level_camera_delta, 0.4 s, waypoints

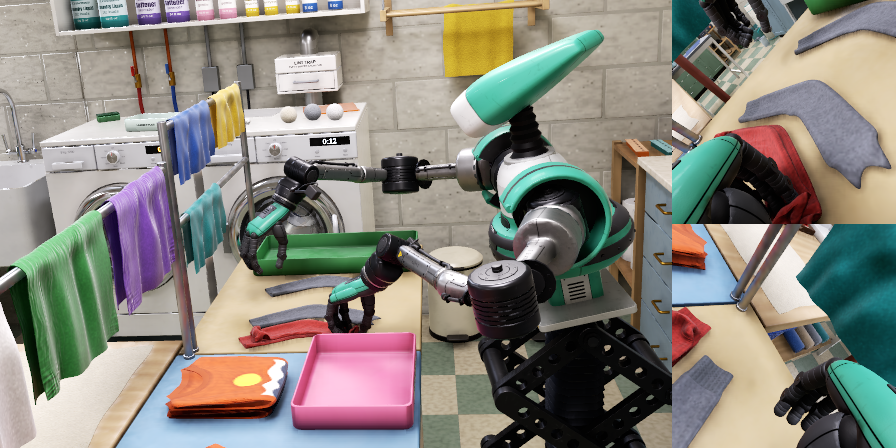R -194 577 1633, 0 100 -1, -90 0 -43, 33, tips 15 23 124, 21 71 125, 4 71 125, -12 72 122, -27 74 109. L -16 658 1440, -7 100 5, 85 9 -52, 16, tips 15 -27 125, 21 -57 126, 4 -58 126, -13 -58 121, -28 -61 110. Base. Camera 675, -2 29 96, 100 8 0

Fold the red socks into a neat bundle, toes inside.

R503504549500500500499t500500500i500499500m500500500r500500500l500500500 L495500503500500500485t500490500i500510499m500510500r500508500l501510500 B500500500
